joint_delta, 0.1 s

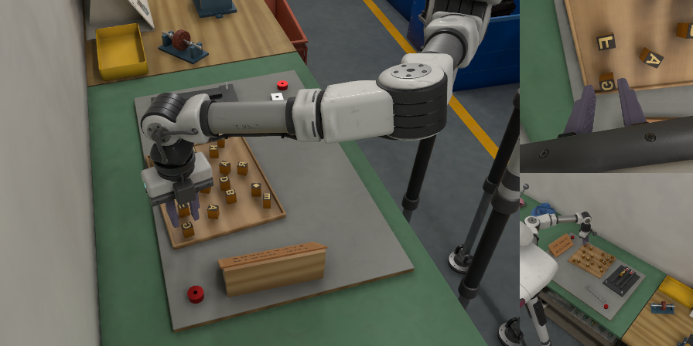R joints -54 98 102 85 80 79 50, 807 121 66, 1 -1 -100, -98 -18 -1, 28. Torso joints 626. Base. Camera 822 780 772, -17 -71 -68, -96 26 -3

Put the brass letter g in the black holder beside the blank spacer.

R501495504499504496500500 B500500500
